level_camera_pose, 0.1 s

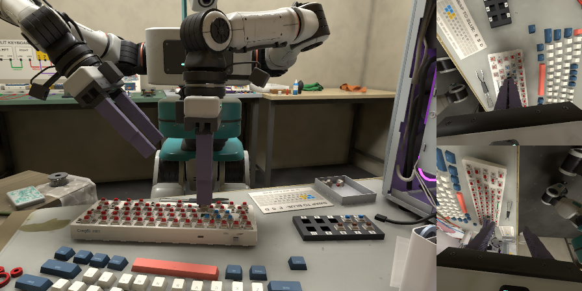R -126 145 528, 65 76 2, -4 0 100, 80. L -21 213 440, -1 100 -8, -5 -8 -100, 3. Base. Camera 270, 0 27 96, 100 -1 0
R469536382565576502496500600080 L495553360499600492495492400003 B500500500

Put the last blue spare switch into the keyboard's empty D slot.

L495555360500600492495492400000
